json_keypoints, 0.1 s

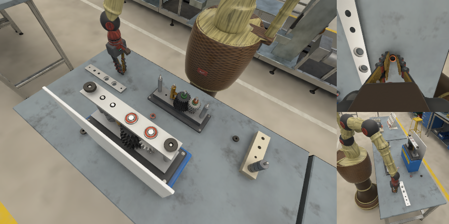R 421 -407 23, 0 0 -100, -100 0 0, 21. Base. Camera 839 164 675, -46 -24 -86, -58 81 8
{"arm": {"points": [421.1, -407.4, 143.3, 441.0, -407.3, 23.3, 400.5, -407.3, 23.4]}, "base": [0.0, 0.0, 0.000]}

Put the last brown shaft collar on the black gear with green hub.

{"arm": {"points": [420.7, -406.2, 155.1, 430.5, -406.2, 35.1, 410.5, -406.2, 35.1]}, "base": [0.2, 0.2, 0.000]}
